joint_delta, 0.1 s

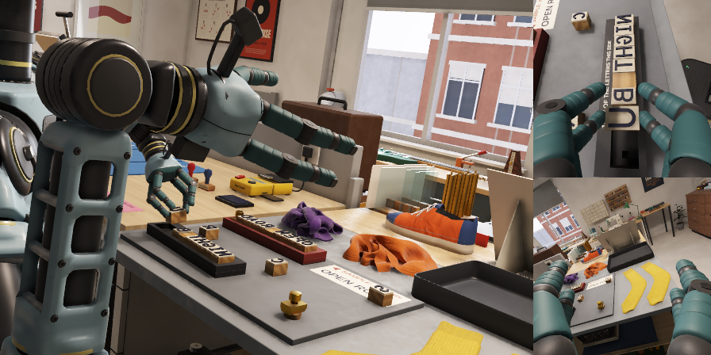R joints 21 35 48 143 -92 92 -65, 383 -293 398, 85 51 -12, 44 -82 -37, 112, tips 19 -66 131, 19 66 131, -19 66 131, -19 -66 131. L joints 61 116 -84 98 150 -66 -16, 334 487 102, 40 -59 -70, -89 -45 -12, 33, tips 19 25 131, 19 -25 131, -19 -25 131, -19 26 131. Torso joints 684. Base. Camera 232 -885 458, 21 96 -19, 97 -19 13

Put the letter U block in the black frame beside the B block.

L499494497498499502496500t500500500i500500500m500513497r500486497 B500500500
